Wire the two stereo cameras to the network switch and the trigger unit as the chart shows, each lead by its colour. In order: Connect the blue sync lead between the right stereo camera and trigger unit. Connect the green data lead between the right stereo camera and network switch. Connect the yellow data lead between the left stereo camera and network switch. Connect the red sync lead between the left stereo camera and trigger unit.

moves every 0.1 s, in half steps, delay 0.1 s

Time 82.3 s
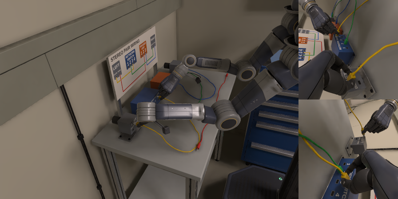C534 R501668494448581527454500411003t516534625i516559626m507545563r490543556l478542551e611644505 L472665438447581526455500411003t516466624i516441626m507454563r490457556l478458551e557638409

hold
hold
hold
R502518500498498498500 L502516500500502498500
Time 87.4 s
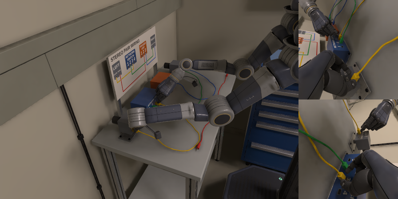C534 R499672496450583526450498413009t517530624i515565626m507544567r490543558l478541552e611643505 L470669438453583529449501414008t518469624i515437626m507454563r490457556l478458551e553633408

R521470490i500499500m499501504r500498506l501498504 L519470490m500501504r500501505l500501504
R511486495m500501504r500500503l501499503 L511484495m499501506r500501503l501502504
Rm500500502r500500502 Lt499501501i500501500m499499504r500500502l501502503
Rm500500502r500500502l500500502 Lr500500502l501501503
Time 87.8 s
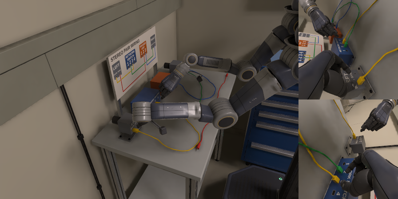C534 R503667494450583526450498413009t515529624i515564626m506543572r490541564l479539558e612644505 L473664436453583529449501414009t516470624i515435625m506456570r490459561l479461556e554634407

Rm500500502 Lm500500502r500500502
Rl500500501 Lt499500500m500500502r500500502
Lr500500502l500500502
Lt499501500i499498501m500500501
R502498500 Lt500510501i499488502l500500501
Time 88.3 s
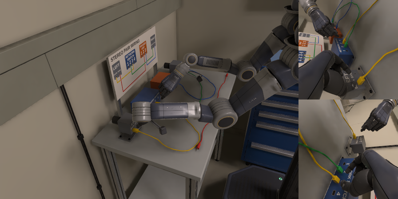C534 R503667494450583526450498413009t515529624i515564626m507543574r490541565l479539559e612644505 L473664436453584529449501414010t515471625i515435626m506456573r490459565l479461559e554634407

Lt500525502i499474502
Lt501533500i500469499m500501501r500501501
Lt500531497i501472496
Lt500520496
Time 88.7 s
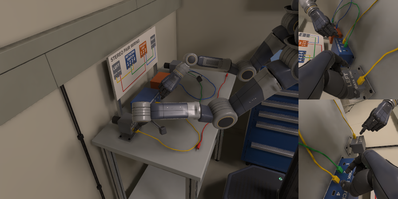C534 R502666494450583526450498413009t515529624i516564626m507543574r490541565l479539559e612644505 L473664436453584529449501414057t515502625i515404626m506457574r490460566l479461560e554634407

hold
hold
Lt500501500
hold
Rt499498501i499503501
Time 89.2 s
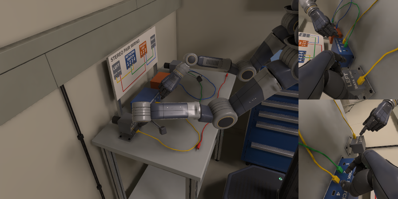C534 R502666494450583526450498413009t515529624i516564626m507543574r490541565l479539559e612644505 L473664436453584529449501414072t515513623i515395624m506457574r490460566l479461560e554634407

Rt499489502i498514502
Rt499474502i499528501
Rt500465499i500532498
Rt501469497i501527496
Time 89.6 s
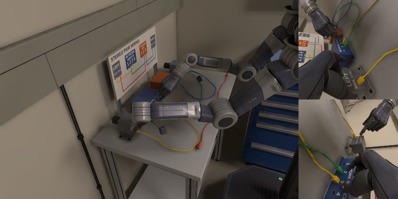C534 R502666494450583526450498413037t514512627i514585628m507543574r490541565l479539559e612644505 L473664436453584529449501414071t515512623i515395624m506457574r490460566l479461560e554634407

hold
hold
hold
R506498503t500502500i500499500 L504498502500498500500t500499500i500501500
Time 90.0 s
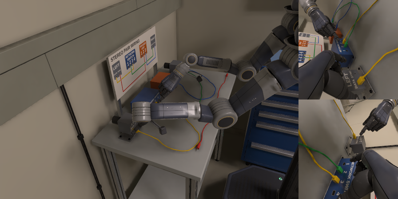C534 R502666494450583526450498413071t515488623i515605624m507543574r490541565l479539559e612644505 L473664436453584529449501414071t515512623i515395624m506457574r490460566l479461560e554634407

R523498514502506500500t500514502i500491502 L510500501498490502500t500491501i500509501
R543500530504514500500t500516500i500488502 L516500499498482504500t500489501i500512501
R570502549504524502500t500515495i500485496 L526500498497468508500t500487500i500515496
R590502565506532503500t500511489i500489493 L532502499497456510500t500488494i500514489
